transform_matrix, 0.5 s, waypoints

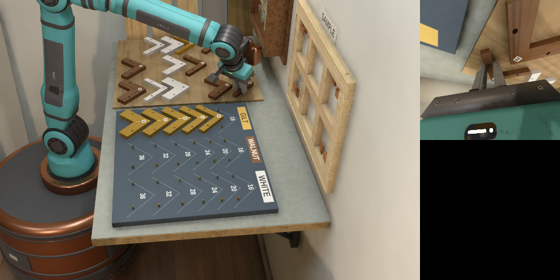R 682 -234 30, 30 23 -93, -60 80 0, 15. Camera 254 -1600 946, 18 76 -62, 97 -23 0
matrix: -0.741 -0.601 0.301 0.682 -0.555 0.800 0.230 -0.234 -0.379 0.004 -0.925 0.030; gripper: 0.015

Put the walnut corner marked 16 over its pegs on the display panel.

matrix: -0.736 -0.607 0.298 0.665 -0.561 0.794 0.233 -0.277 -0.378 0.004 -0.926 0.079; gripper: 0.000
